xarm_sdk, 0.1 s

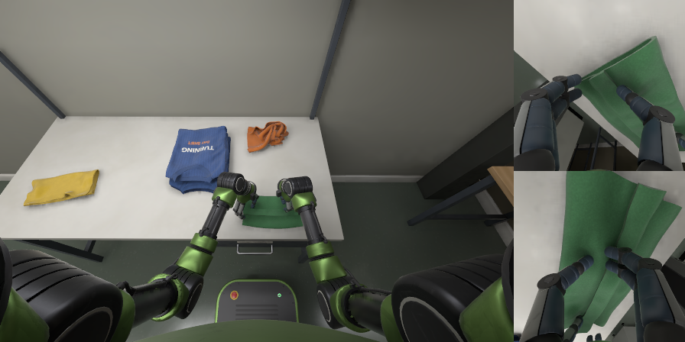R 483 -129 830, -13 -6 -99, -89 -43 14, 16, tips 0 -17 145, 12 16 146, -12 16 147. L 452 42 842, -26 1 -97, 70 -68 -19, 50, tips 0 34 145, 12 -33 146, -12 -33 147. Base. Head 0 57. Camera 103 0 1705, 54 0 -84, 0 -100 0
right.set_servo_cartesian([482.7, -129.0, 830.3, 172.0, -0.1, -64.4])
right.set_gripper_position(105)
right.move_thumb(0.0, -17.0, 145.4)
right.move_index(11.5, 15.7, 146.2)
right.move_middle(-11.5, 15.6, 146.7)
left.set_servo_cartesian([451.8, 42.2, 841.7, -168.9, 9.8, 47.8])
left.set_gripper_position(337)
left.move_thumb(0.0, 34.0, 145.5)
left.move_index(11.5, -33.3, 146.5)
left.move_middle(-11.5, -33.0, 146.9)
base.move(0.0, 0.0, 0.0)
head.move(0.0, 57.3)

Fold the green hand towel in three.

right.set_servo_cartesian([482.5, -129.1, 823.7, 172.0, -0.2, -64.4])
right.move_thumb(0.0, -16.9, 146.0)
right.move_index(11.5, 16.1, 146.3)
right.move_middle(-11.5, 15.9, 146.1)
left.set_servo_cartesian([451.8, 42.0, 841.6, -168.9, 9.8, 47.8])
left.set_gripper_position(336)
left.move_thumb(0.0, 33.7, 145.4)
left.move_index(11.5, -34.2, 146.7)
left.move_middle(-11.5, -32.9, 147.0)
